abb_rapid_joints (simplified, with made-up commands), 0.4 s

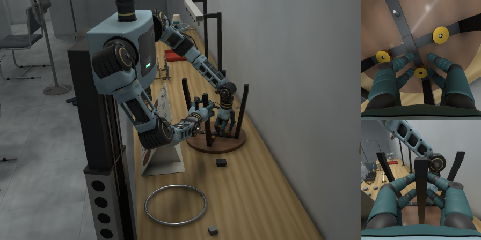R joints 23 1 -90 70 27 19 88, 273 281 251, 16 99 0, 99 -16 0, 15, tips 19 -15 130, 19 16 130, -19 16 130, -19 -15 130. L joints 19 59 -61 76 -118 55 78, 339 426 47, -8 5 -100, 50 86 0, 23, tips 19 19 131, 19 -20 131, -19 -21 131, -19 21 131. Torso joints 917. Base. Camera 531 -1342 1025, -20 87 -46, 98 20 -5
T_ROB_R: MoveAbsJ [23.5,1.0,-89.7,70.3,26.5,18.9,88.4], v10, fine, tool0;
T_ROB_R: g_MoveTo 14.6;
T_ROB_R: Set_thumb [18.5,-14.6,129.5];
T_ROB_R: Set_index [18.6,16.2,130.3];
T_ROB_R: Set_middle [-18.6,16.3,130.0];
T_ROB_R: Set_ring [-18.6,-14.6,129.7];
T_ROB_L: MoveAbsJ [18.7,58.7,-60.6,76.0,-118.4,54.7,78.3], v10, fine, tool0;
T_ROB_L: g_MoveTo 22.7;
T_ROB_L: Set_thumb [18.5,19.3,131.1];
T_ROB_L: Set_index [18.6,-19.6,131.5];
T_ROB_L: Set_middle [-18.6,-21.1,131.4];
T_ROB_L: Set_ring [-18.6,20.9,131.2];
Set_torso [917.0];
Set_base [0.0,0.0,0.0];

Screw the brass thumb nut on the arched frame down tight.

T_ROB_R: MoveAbsJ [23.4,1.2,-89.7,70.5,26.5,19.0,88.4], v10, fine, tool0;
T_ROB_R: g_MoveTo 0.2;
T_ROB_R: Set_thumb [18.5,-5.9,125.9];
T_ROB_R: Set_index [18.6,-0.8,123.3];
T_ROB_R: Set_middle [-18.6,-0.6,122.9];
T_ROB_R: Set_ring [-18.6,0.9,123.0];
T_ROB_L: MoveAbsJ [12.9,57.0,-51.5,75.9,-114.9,55.6,135.5], v100, fine, tool0;
T_ROB_L: g_MoveTo 17.0;
T_ROB_L: Set_thumb [18.5,14.3,131.1];
T_ROB_L: Set_index [18.6,-14.6,131.3];
T_ROB_L: Set_middle [-18.6,-20.4,131.2];
T_ROB_L: Set_ring [-18.6,15.5,131.2];
Set_base [0.0,0.1,0.0];
